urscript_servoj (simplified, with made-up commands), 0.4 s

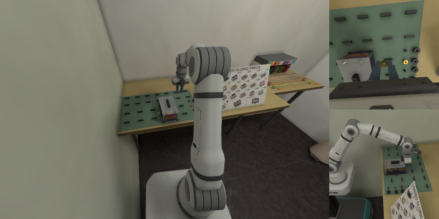R joints 3 31 84 0 65 -9, 649 -32 971, 0 0 -100, 10 -99 0, 19. Torso joints 423. Camera 4 142 1456, 69 -7 -72, -10 -99 0
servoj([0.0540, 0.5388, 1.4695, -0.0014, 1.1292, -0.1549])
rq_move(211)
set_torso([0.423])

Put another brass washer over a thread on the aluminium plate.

servoj([-0.0550, 0.5293, 1.5012, 0.0032, 1.1078, -0.0480])
rq_move(225)
